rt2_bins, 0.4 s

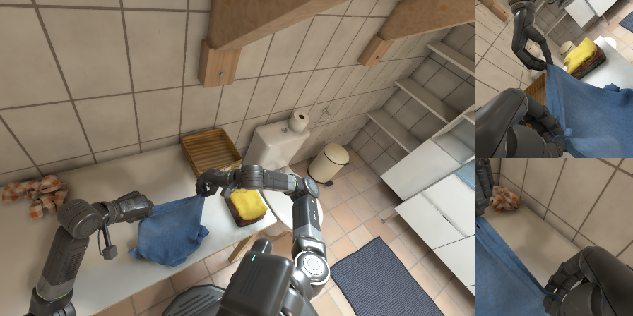R 426 -78 239, -3 29 -96, 93 36 8, 0, tips 16 43 122, 21 56 125, 4 55 124, -12 52 122, -27 54 110. L 425 130 240, 17 -17 -97, -11 98 -19, 0, tips 15 -41 123, 20 -56 125, 4 -54 125, -12 -50 122, -27 -52 110. Base. Camera 82 175 994, 45 -47 -76, -48 -84 23

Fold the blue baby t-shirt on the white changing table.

0 145 128 116 126 129 129 254 128 128 128 128 128 128 128 128 128 128 128 128 128 128 128 146 128 116 131 130 127 255 128 128 128 128 128 128 128 128 128 128 128 128 128 128 128 128 128 128
